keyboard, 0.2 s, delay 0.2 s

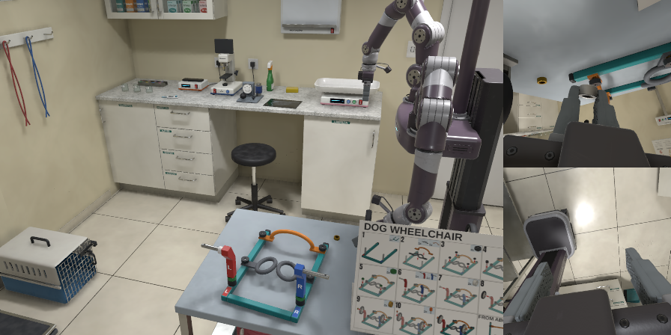R 539 563 1902, 0 100 0, 28 0 96, 94. L 328 798 1063, -61 72 33, -71 -31 -63, 21. Base. Camera 898, -1 44 90, 100 2 0

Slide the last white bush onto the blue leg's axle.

L> a4 r29 s4 k12 e11 j6 x20
